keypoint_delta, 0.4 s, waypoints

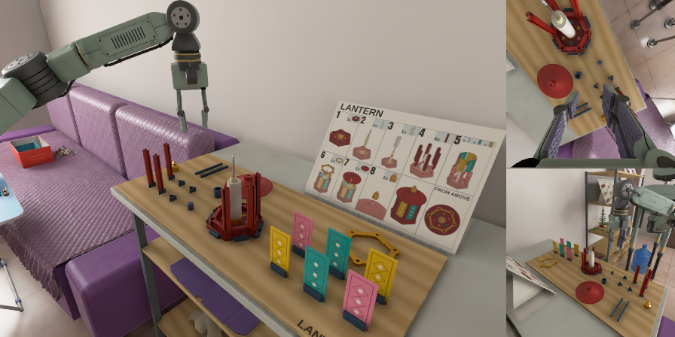R -154 232 765, 1 100 1, -97 1 -26, 40. Base. Camera 480, 0 43 90, 100 0 0

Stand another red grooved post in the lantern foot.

R375583543496501498496499498 B500500500
